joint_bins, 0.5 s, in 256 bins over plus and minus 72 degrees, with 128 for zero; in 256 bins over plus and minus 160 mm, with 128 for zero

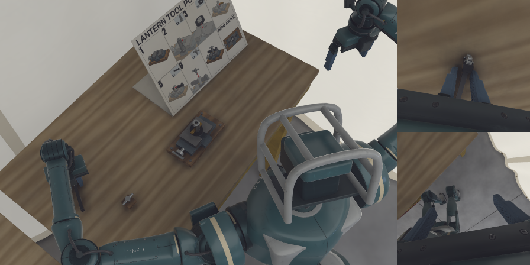R joints -8 128 43 96 -46 112 -148, 333 -333 1143, 0 0 -100, 0 -100 0, 110. L joints 127 78 -125 88 -82 92 6, 423 505 874, 0 -1 -100, -3 -100 1, 25. Torso joints 255. Base. Camera -229 393 2096, 46 -22 -86, -42 -91 0

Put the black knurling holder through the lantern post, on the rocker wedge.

128 128 128 128 128 128 128 255 128 128 128 128 128 128 128 5 128 128 128 128
